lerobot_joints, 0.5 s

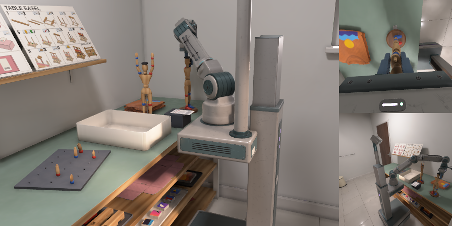R joints 34 51 -53 54 39 89 15, 415 -533 302, 0 0 -100, -100 0 0, 23. Torso joints 480. Base. Camera -361 1367 564, 42 -86 -27, -90 -43 -3
{"j1.pos": 34.3, "j2.pos": 51.4, "j3.pos": -53.4, "j4.pos": 54.0, "j5.pos": 38.9, "j6.pos": 89.3, "j7.pos": 15.2, "grip.pos": 21, "t1.pos": 480.4, "forward.pos": 0.0, "left.pos": 0.0, "turn_left.pos": 0.0}

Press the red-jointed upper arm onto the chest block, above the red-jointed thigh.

{"j1.pos": 38.0, "j2.pos": 50.4, "j3.pos": -52.6, "j4.pos": 43.3, "j5.pos": 38.2, "j6.pos": 98.1, "j7.pos": 18.5, "grip.pos": 21, "t1.pos": 480.5, "forward.pos": 0.0, "left.pos": 0.0, "turn_left.pos": 0.0}
